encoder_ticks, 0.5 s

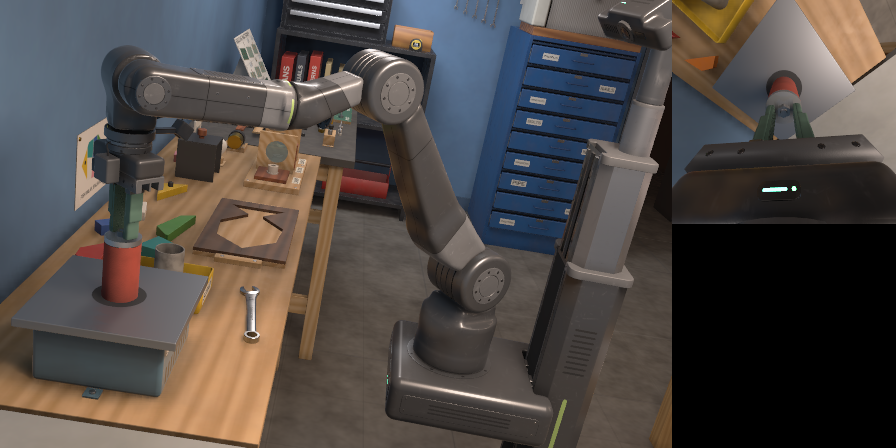R joints -35 45 40 0 95 -20, 618 309 222, 0 0 -100, -82 58 0, 25. Torso joints 347. Base. Camera 269 1303 648, 4 -94 -34, -98 -10 16
1651,2561,2505,2045,3125,1823,25,347,0,0,2048

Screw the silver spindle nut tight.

1652,2562,2504,2046,3125,1115,25,347,0,0,2048
